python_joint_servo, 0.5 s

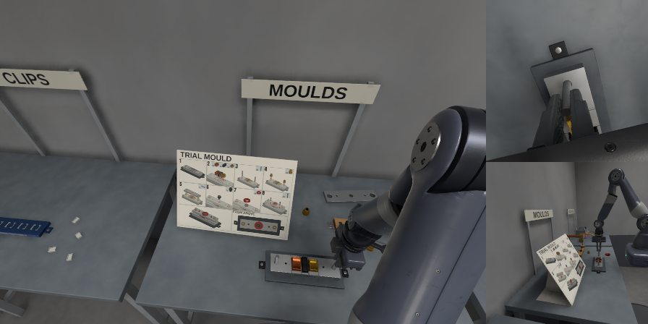R joints 8 37 116 2 26 -107, 380 -41 91, 0 1 -100, -99 -14 -1, 11. Torso joints 586. Base. Camera 21 173 796, 70 17 -69, 24 -97 0
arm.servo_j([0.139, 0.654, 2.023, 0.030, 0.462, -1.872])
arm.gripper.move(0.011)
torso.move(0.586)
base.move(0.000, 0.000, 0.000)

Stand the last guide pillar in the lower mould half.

arm.servo_j([0.140, 0.727, 2.019, 0.032, 0.393, -1.876])
arm.gripper.move(0.000)
